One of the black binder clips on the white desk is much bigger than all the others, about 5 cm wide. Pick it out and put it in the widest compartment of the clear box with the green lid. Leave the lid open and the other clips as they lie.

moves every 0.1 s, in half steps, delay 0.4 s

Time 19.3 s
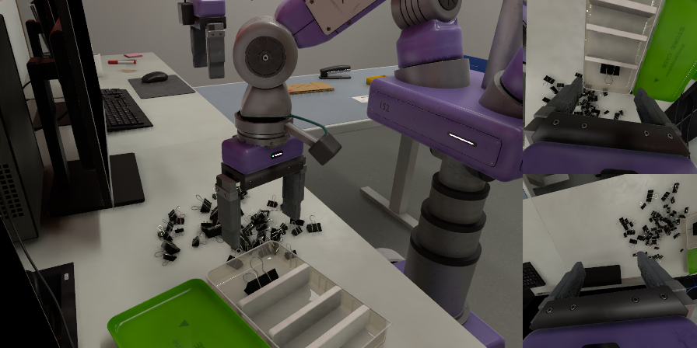C527 R475545446500600500541500409094e535458481 L501579362500600500422500437094e566482368

hold
hold
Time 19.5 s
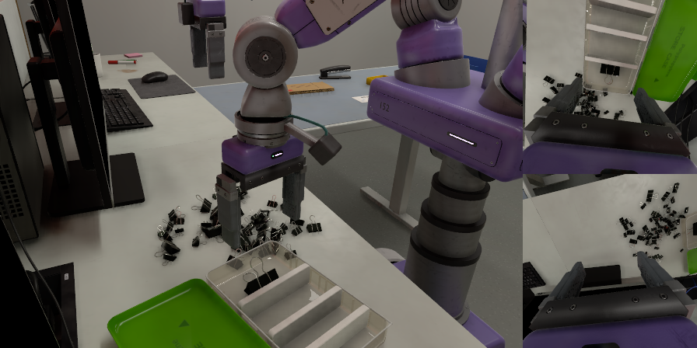C527 R475545446500600500541500409094e535458481 L501579362500600500422500437094e566482368

done
